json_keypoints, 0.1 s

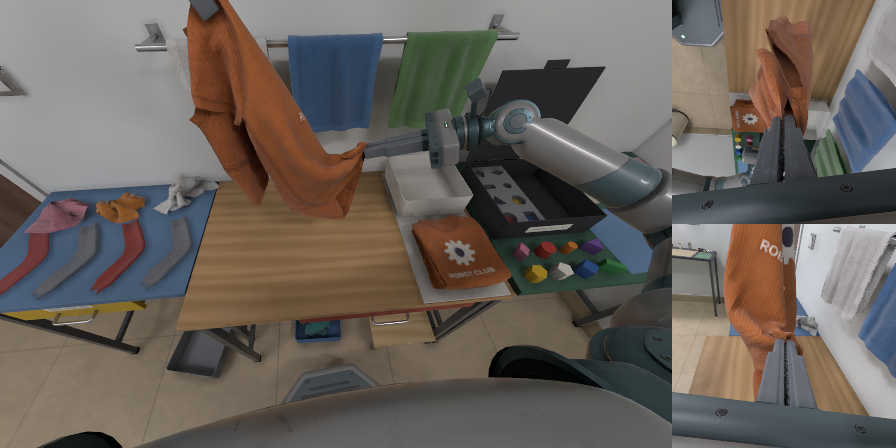R 556 -161 375, 29 90 -31, 95 -30 0, 2. L 556 84 621, 9 -41 -91, 98 21 0, 3. Base. Camera 130 -14 686, 60 -10 -79, -17 -99 0
{"right": {"points": [520.9, -269.7, 412.5, 545.3, -157.9, 374.7, 566.1, -164.5, 374.8]}, "left": {"points": [545.2, 133.9, 729.5, 567.0, 86.7, 620.7, 544.4, 81.8, 620.8]}, "base": [0.0, 0.0, 0.000]}

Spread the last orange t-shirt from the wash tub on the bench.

{"right": {"points": [521.3, -268.4, 407.1, 538.9, -153.9, 371.4, 572.2, -164.2, 371.6]}, "left": {"points": [545.2, 134.1, 729.7, 566.7, 86.8, 620.9, 544.7, 82.0, 620.9]}}
